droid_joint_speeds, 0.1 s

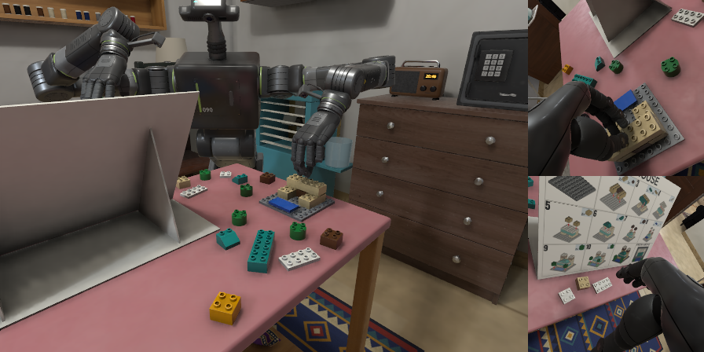R joints 108 45 -61 118 -112 102 -115, 528 -166 192, 0 0 -100, 100 0 0, 96, tips 15 -12 123, 21 106 124, 4 106 125, -13 107 122, -28 104 102. L joints 127 67 -109 104 103 -51 -12, 559 276 75, 0 1 -100, -71 70 0, 1, tips 15 -37 124, 24 -56 125, 6 -51 126, -10 -40 66, -21 -39 59. Torso joints 102. Base. Camera 1223 198 317, -93 -3 -36, -3 100 0

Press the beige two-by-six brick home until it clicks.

[0.00, 0.00, 0.00, 0.00, 0.00, 0.00, 0.00, 0.00, 0.000, 0.000, 0.000, 0.000, 0.000, 0.000, 0.000, 0.000, 0.000, 0.000, 0.000, 0.000, 0.000, 0.000, 0.000, -0.02, 0.01, 0.00, 0.00, -0.01, 0.01, -0.01, 1.00, -0.005, -0.015, 0.000, 0.000, 0.017, 0.000, 0.000, 0.000, 0.000, 0.000, 0.000, 0.000, 0.000, 0.000, 0.000, 0.000, 0.000, 0.000, 0.00]
